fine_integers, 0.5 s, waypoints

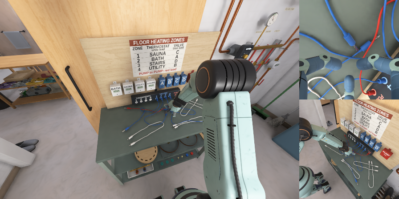R 549 -148 60, 43 -5 -90, 89 -14 43, 28, tips 0 -22 132, 19 11 133, -19 11 132. Base. Camera 53 186 685, 72 -21 -66, -28 -96 0
54860,-14771,6017,21054,18111,4247,2761,0,-2182,13238,1869,1145,13296,-1856,1121,13242,0,0,0

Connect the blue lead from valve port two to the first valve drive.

55291,-11558,3592,24134,12959,2987,2699,0,-2167,13247,1863,1147,13286,-1909,1154,13290,-2,-1,-1
